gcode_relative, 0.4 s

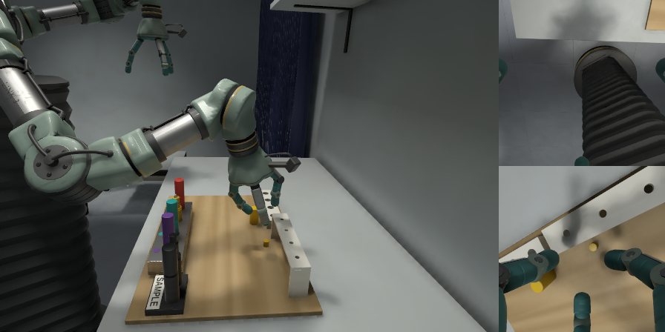R 457 -580 102, 35 -2 -94, -94 2 -35, 49, tips 0 -33 147, 28 17 147, -28 17 146. L 452 -25 360, 0 0 -100, 0 -100 0, 142, tips 0 82 147, 71 -41 147, -71 -41 147. Base. Camera 76 -1011 400, 58 74 -33, 79 -61 4

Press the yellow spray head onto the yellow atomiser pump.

T1 G91 G1 X0.0 Y-0.8 Z-5.4 A0.0 B0.0 C0.0 S49.6
T2 G91 G1 X0.0 Y0.3 Z0.0
